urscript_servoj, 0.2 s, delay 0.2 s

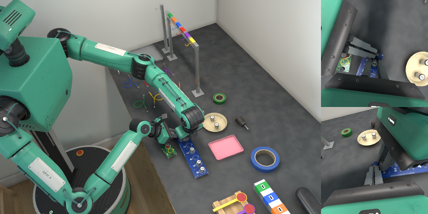R joints 45 19 -60 101 -159 62 35, 655 44 27, 66 42 -62, 54 -84 0, 4. L joints 76 1 -78 49 71 -108 0, 686 33 28, -22 24 -94, 72 69 1, 18. Torso joints 571. Camera 898 -802 1146, -24 65 -73, 97 24 -11
servoj([0.7833, 0.3259, -1.0488, 1.7692, -2.7772, 1.0906, 0.6096]) # right
rq_move(245) # right
servoj([1.3272, 0.0164, -1.3647, 0.8501, 1.2418, -1.8886, 0.0040]) # left
rq_move(212) # left
set_torso([0.571])

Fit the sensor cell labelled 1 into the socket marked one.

servoj([0.7833, 0.3271, -1.0482, 1.7739, -2.7775, 1.0934, 0.6108]) # right
rq_move(255) # right
servoj([1.3291, 0.0161, -1.3639, 0.8549, 1.2407, -1.8931, 0.0000]) # left
rq_move(177) # left
